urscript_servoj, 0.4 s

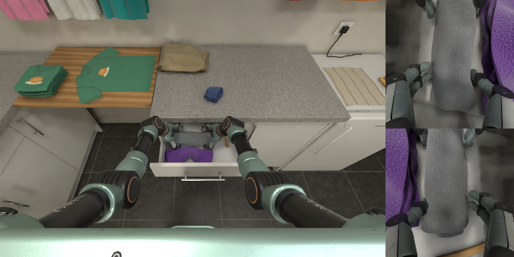R joints 27 -7 45 23 -56 -12, 597 -66 33, 27 44 -86, 96 0 30, 73, tips 0 -46 146, 12 44 146, -12 44 147. L joints 27 -7 45 24 -57 -13, 597 67 34, 26 -44 -86, -96 0 -29, 73, tips 0 46 145, 12 -44 147, -12 -44 146. Torso joints 840. Base. Head 0 56. Camera 126 0 830, 55 0 -83, 0 -100 0
servoj([0.4725, -0.1238, 0.7850, 0.3994, -0.9848, -0.2076]) # right
rq_move(108) # right
set_thumb([0.000, -0.046, 0.146]) # right
set_index([0.012, 0.044, 0.146]) # right
set_middle([-0.012, 0.044, 0.147]) # right
servoj([0.4786, -0.1188, 0.7777, 0.4123, -0.9893, -0.2186]) # left
rq_move(108) # left
set_thumb([0.000, 0.046, 0.145]) # left
set_index([0.012, -0.044, 0.147]) # left
set_middle([-0.012, -0.044, 0.146]) # left
set_torso([0.840])
set_base([0.000, 0.000, 0.0000])
set_head([-0.0003, 0.9798])

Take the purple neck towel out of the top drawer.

servoj([0.4643, -0.1249, 0.8057, 0.3947, -0.9964, -0.2017]) # right
rq_move(109) # right
set_thumb([0.000, -0.045, 0.146]) # right
servoj([0.4682, -0.1196, 0.7984, 0.4083, -0.9991, -0.2140]) # left
rq_move(109) # left
set_thumb([0.000, 0.045, 0.145]) # left
set_index([0.012, -0.045, 0.146]) # left
set_middle([-0.012, -0.045, 0.146]) # left
